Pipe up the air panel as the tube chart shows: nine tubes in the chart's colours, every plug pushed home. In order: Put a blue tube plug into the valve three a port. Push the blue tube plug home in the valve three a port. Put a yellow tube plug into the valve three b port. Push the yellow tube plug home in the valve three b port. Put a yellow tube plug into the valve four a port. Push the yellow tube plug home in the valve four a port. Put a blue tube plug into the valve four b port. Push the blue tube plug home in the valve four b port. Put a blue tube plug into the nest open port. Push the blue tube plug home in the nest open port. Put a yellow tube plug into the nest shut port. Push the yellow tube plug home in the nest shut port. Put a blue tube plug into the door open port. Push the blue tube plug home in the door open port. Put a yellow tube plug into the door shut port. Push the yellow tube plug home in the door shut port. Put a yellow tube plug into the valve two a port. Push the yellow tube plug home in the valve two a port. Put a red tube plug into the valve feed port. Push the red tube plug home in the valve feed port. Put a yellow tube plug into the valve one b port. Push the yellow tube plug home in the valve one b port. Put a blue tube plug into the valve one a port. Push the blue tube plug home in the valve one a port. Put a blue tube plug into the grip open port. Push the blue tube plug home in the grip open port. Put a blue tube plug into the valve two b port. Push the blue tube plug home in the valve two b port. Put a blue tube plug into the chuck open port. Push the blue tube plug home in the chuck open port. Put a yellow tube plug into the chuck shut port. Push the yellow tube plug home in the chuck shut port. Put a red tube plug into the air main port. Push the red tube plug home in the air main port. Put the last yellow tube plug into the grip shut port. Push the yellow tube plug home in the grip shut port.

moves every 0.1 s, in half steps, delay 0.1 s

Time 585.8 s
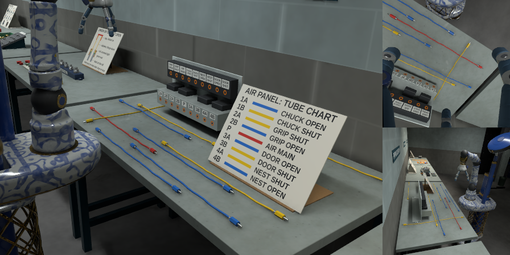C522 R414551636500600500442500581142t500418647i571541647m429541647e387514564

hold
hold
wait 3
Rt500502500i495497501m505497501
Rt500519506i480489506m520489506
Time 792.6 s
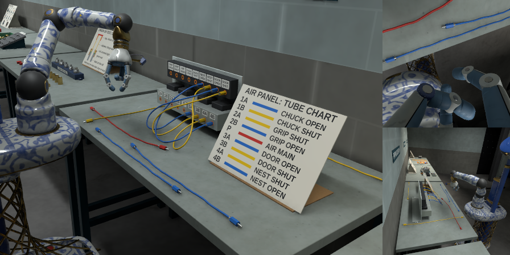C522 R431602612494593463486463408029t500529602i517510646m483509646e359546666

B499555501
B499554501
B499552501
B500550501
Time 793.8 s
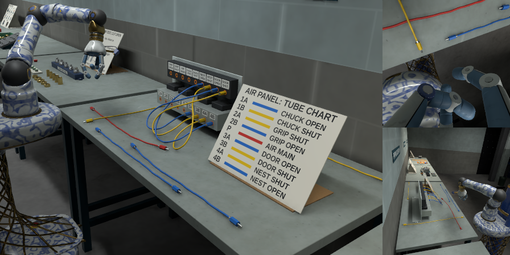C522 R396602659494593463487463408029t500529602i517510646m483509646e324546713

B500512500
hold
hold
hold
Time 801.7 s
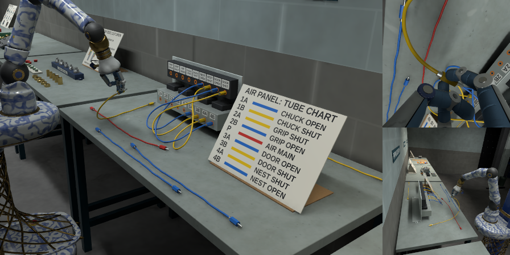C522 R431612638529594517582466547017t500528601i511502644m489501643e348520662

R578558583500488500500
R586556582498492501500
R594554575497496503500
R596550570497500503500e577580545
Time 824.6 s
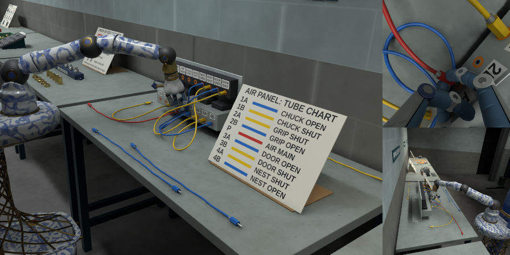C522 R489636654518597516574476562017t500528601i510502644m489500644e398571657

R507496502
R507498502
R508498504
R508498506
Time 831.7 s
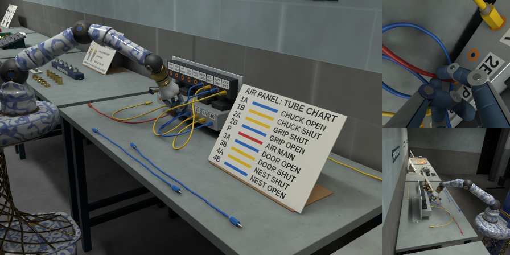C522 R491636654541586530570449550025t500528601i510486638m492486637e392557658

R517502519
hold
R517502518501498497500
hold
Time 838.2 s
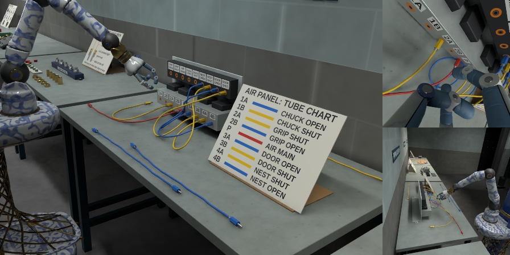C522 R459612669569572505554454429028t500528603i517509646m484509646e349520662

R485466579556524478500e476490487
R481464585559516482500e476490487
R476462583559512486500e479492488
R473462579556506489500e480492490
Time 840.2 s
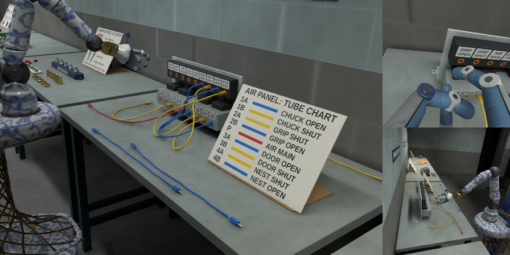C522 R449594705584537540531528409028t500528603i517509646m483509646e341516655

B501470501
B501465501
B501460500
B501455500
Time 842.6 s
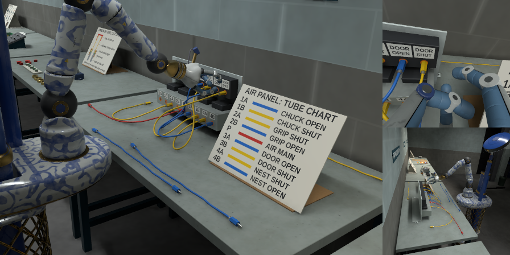C522 R526594603583537541532529410028t500528603i517509646m483509646e417516554

B500473500
B500479500
B501485500
B501491500
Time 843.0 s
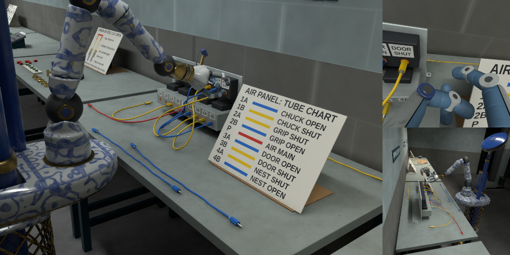C522 R532594595583537541532529410028t500528603i517509646m483509646e424516544

B500496500
hold
hold
hold
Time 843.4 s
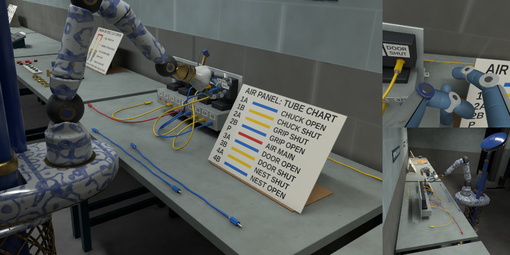C522 R533594594583537541532529410028t500528603i517509646m483509646e426516542

hold
hold
Rm488507500
Rm482510504
Rm479512504
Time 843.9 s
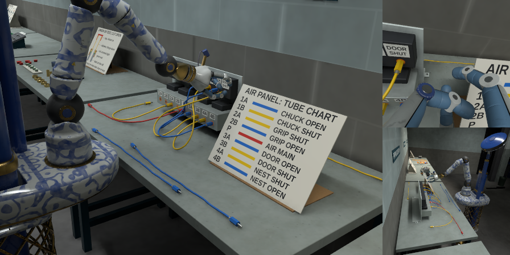C522 R533594594583537541532528410032t500528603i517509646m479512647e426516543

Rm479512503
Rm479512500
Rm479513498
Rm479513496
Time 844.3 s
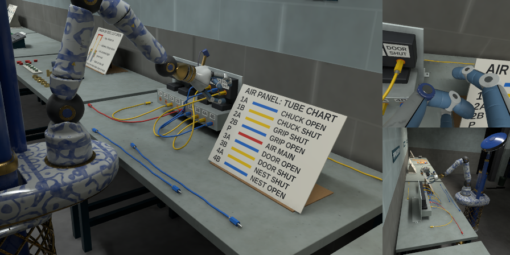C522 R533594594583537541532528410055t500528603i517509646m450529650e426516543

Rm479512494
Rm479512492
Rm480511490
Rm480511488
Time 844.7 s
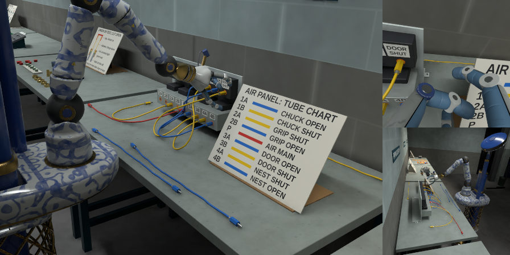C522 R533594594583537541532528410072t500528603i517509646m428542644e426516543

Rm484509490
Rm489507492
Rm492505494
Rm493504494
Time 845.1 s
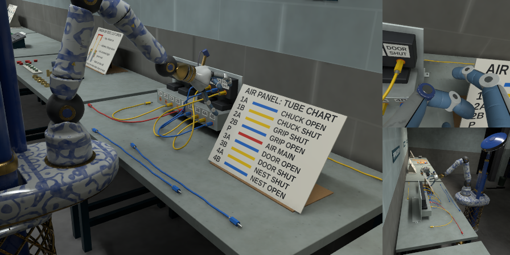C522 R533594594583537541532528410086t500528603i517509646m409552632e426516543

R499500498m494503495
Rt500500499
hold
hold
R508508506501502497500
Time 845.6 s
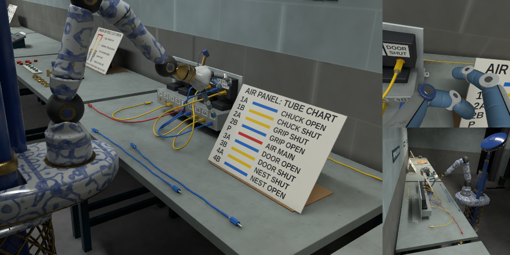C522 R533594594583537541532529410090t500528602i517509646m403556627e426516542

R518518515
R533536527502504495500
R544546536505508490500t500499497
R554554540507510489500
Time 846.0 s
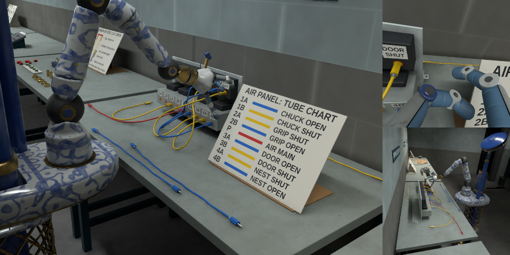C522 R538599598585534540530529409090t500528602i517509646m403556627e436520548

R559556541507510489500
R564550537509508489500
R570544537509508489500
R577534533514506491500
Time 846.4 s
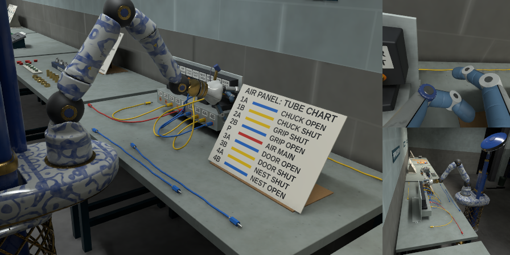C522 R551609606590526536527532409090t500527599i517509646m403556627e452532559

R579528527517504494500
R584520522518504496500t500500501
R584516524518504496500t500501501
R586514527517502494500t500501501
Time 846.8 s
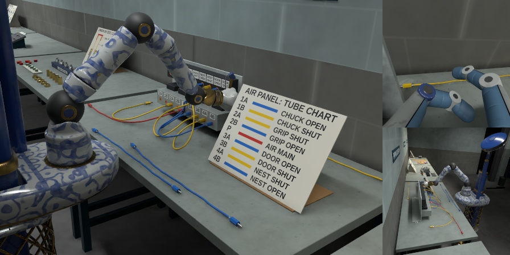C522 R565614611592519535525540412090t500527599i517509646m403556627e462541562

R584514530516500492500t500501501
R584512534516498490500t500500502e548580515
R581512538515496488500e546588516
R578510541512494487500t500499498e545598514
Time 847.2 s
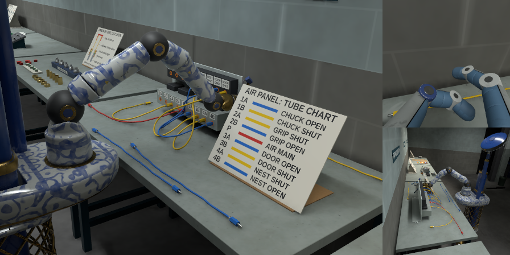C522 R583616618593511536526549417090t500528601i517509646m403556627e472557565

R573512540510494486500e538604512
R559516535506492492500e529594509
R541522528501490497500
R525520517500490500500
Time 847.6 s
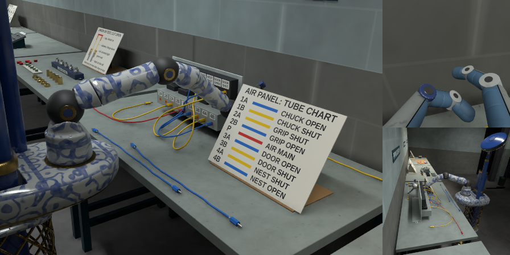C522 R598619627592501540533552421090t500527599i517509646m403556627e480577568

R511514509498494501500
R503508503
R501502502498498501500t500500501
hold
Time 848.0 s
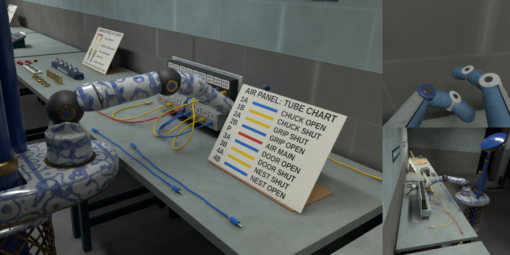C522 R602622629590502544537551422090t500527599i517509646m403556627e482584567

Rt500501502
Rt500501502
R500504500t500501502
R500508500
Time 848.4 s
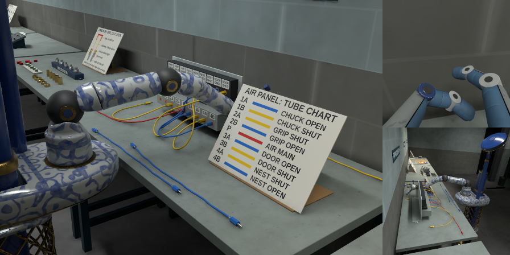C522 R602623629590503544537551422090t500528601i517509646m403556627e482585567

R500512500t500499498
R500512500t500499497
R500512500
R498510501
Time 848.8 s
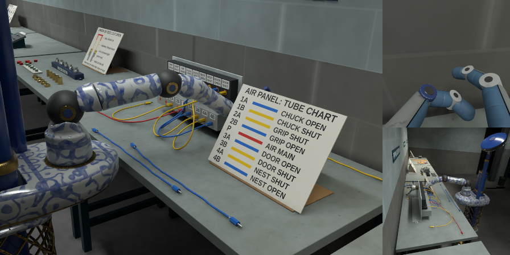C522 R602625629590503544537551422090t500528600i517509646m403556627e482586567

R500500500m499501499
Rm497502497
Rm496503496
Rt500500501
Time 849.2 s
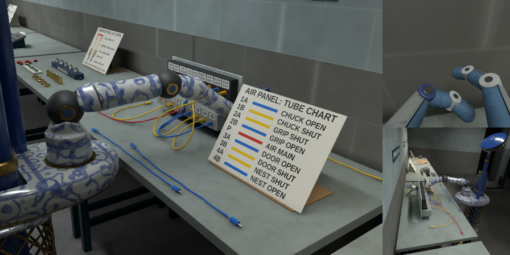C522 R602625629590503544537551422090t500527599i517509646m403556628e482587567

Rm498502497
Rt500501502m500500499
Rm501499501
R497500497t500501502m504497503
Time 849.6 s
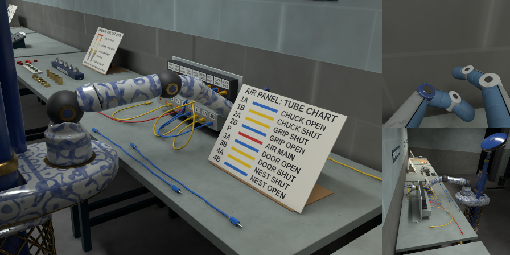C522 R602625629590503544537551422090t500528601i517509646m404556628e482586567

R491498493498502501500t500500501m503497502
R482498485494504502500t500499498m500499500
R475498477491506503500t500499497m496502497
R469500473487506505500
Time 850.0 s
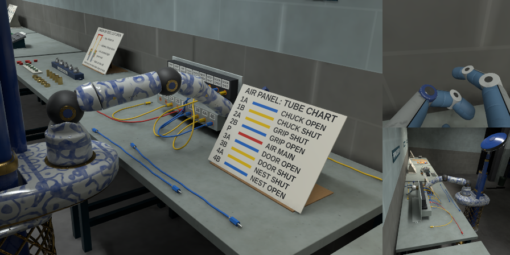C522 R600625628590504543535550421086t500528601i517509646m408553631e481583567

R469500471485508505500m497503497
R469502471484508508500
R469502473484508508500
R469504471484508510500t500500501m498501498
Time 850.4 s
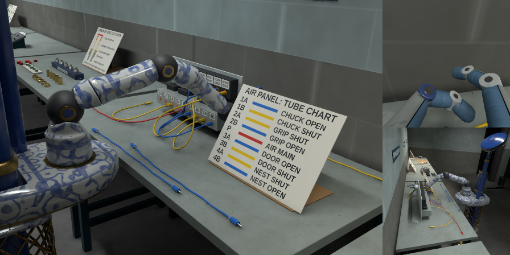C522 R593626621592513537529542414089t500528599i517509646m404555629e477568567

R469504473485508512500
R468504475485508512500t500500501
R466506476485508512500t500500501
R463506479485504512500t500501502m499501499
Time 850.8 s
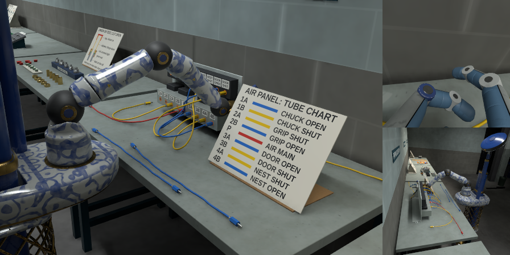C522 R586627615592523531522534409089t500528600i517509646m404555629e472559568

R461506484486500513500t500501502
R461506486488498513500m499500499
R457506487488496513500t500499498m500499500
R456508488488496513500t500499497m501498500
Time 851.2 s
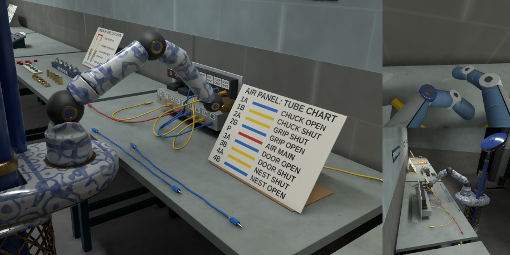C522 R579629612590532528520528406089t500529602i517509646m405555630e468554568

R456508488489496512500m500500499e475468500
R456508490489494512500m498502497e475470500
R456508490488494515500m496503496e475470496
R455506486489494512500
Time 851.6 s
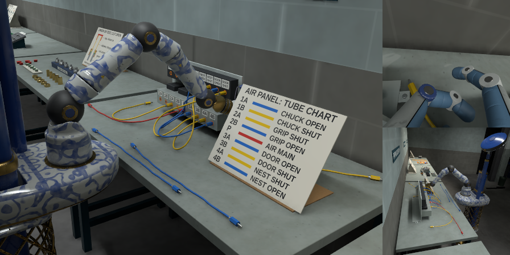C522 R568631609586543529522521405087t500528599i517509646m407554630e462545567

R454506482491494511500t500500501m495502496
R454506482493496509500m494502495
R456506483493496509500t500500501m494502494
R464506487494496508500t500500502m493503493
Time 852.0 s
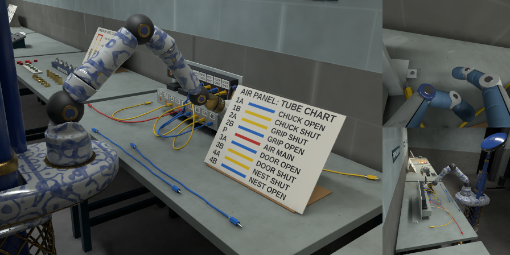C522 R559632606582550529524517404089t500528600i517509646m405555629e459541565

R475506490t500501502m493502493
R487504494499498503500
Rm496500497
R500504500501500502500t500499498m500499500
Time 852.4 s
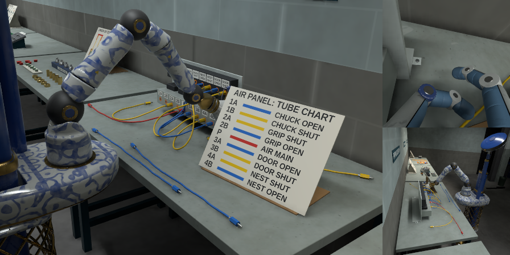C522 R554633604579554529526514404092t500528602i517509646m401557626e457538563

Rt500499497
Rm502498502
R503500501m504497504
R500494500502500499500m505497505
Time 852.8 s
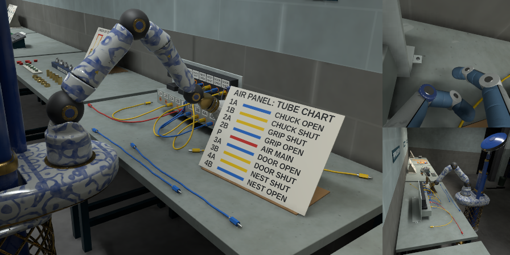C522 R553633604578555529526514404091t500528599i517509646m402556626e456537563

R497486497503498501500m504497503
R484476491503498508500t500500501m499501499
R471470485503498514500m497502496
R458474483503498514500t500500501m496503496
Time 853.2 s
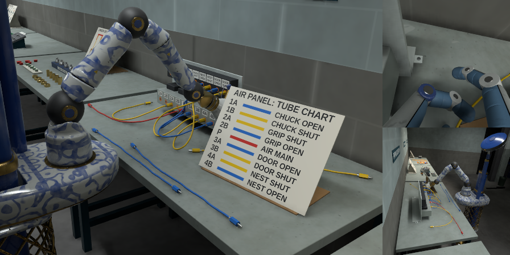C522 R552631603577557530526516405087t500528599i517509646m407553630e455535560

R447484480503498514500t500500502
R440492479503500514500t500501502
R438496479503500514500
R440500479503502516500
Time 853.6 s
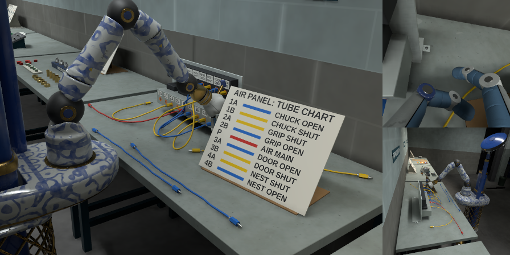C522 R541627599571563532525520405090t500528602i517509646m404556628e448528553

R440504480503502516500t500499498
R441506482501502516500
R442508484501502516500t500499498
R454506489503502514500
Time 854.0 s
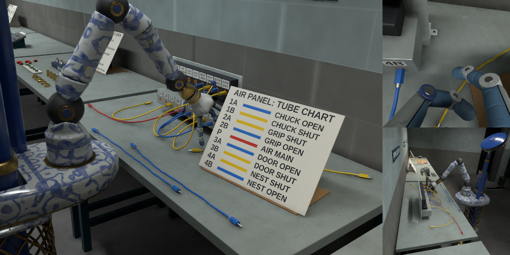C522 R527628594563571532521524405089t500528600i517509646m404556628e440522547

R470506492501502510500
R486504496500500506500
R494502500t500500501
hold
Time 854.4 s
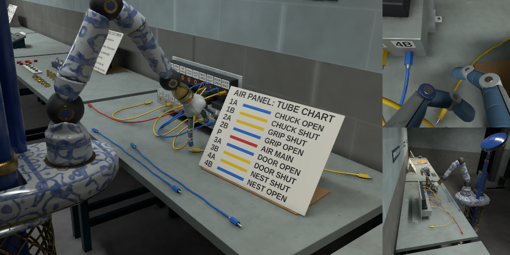C522 R521629593559574532519526405089t500528600i517509646m404556628e439521546

Rt500501502
Rt500501502
R504500501
R508502506t500499498
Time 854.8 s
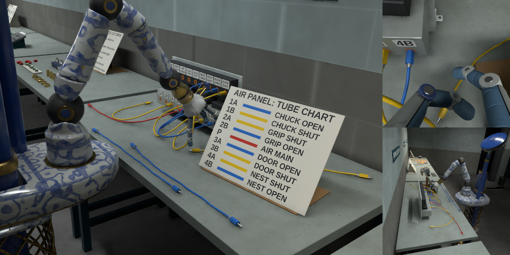C522 R521629593559574532519526405090t500528602i517509646m404556628e439521546

R514504510502502499500t500499497
R517504513
R519506512
R519508512502500499500
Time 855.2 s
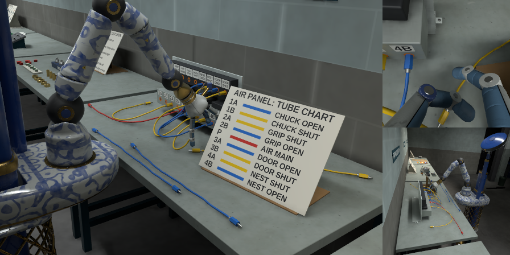C522 R523630595559574532518527405089t500528599i517509646m404556628e441523547

R516510509
R511512507t500500501
R504512505
R501510502t500500502
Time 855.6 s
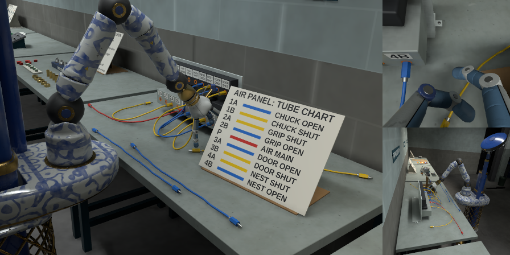C522 R527633597559573533518528406089t500528600i517509646m404556628e445525549

R500506500
Rt500501502
Rt500501501
Rt500500498
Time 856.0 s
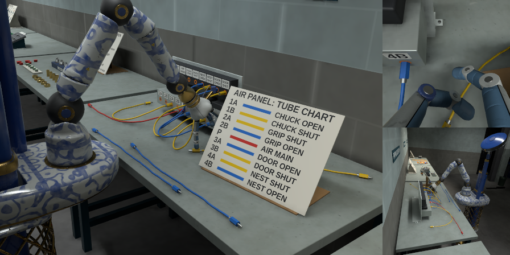C522 R527634597559573533518528406090t500528602i517509646m404556628e446525549

Rt500499497
R500500500
R500502500
hold
R500502500m498501498
Rt500500501m497502497
Rm496502496
Rt500501501m496502495
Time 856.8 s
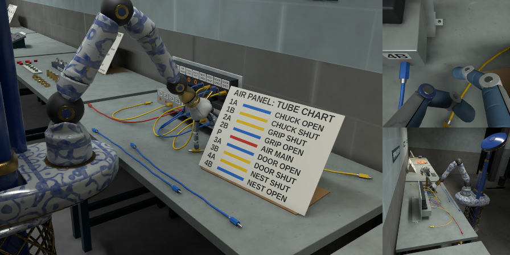C522 R527634597559574533518528406090t500527600i517509646m402557626e446525549

R497502497t500501501m497501497
R494504494500500500500t500501502m499500499
R490508489499498503500t500500501
R483510482496496506500t500499498m500499500
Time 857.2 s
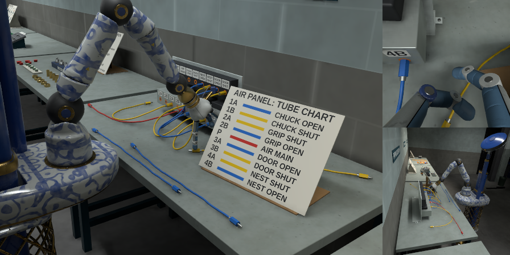C522 R525635596558575533518527405092t500528602i517509646m402557626e446525548

R478510478494496508500m500499501
R477508476494496508500m500499501
R474506475494496508500
R474504475496496508500m501500501
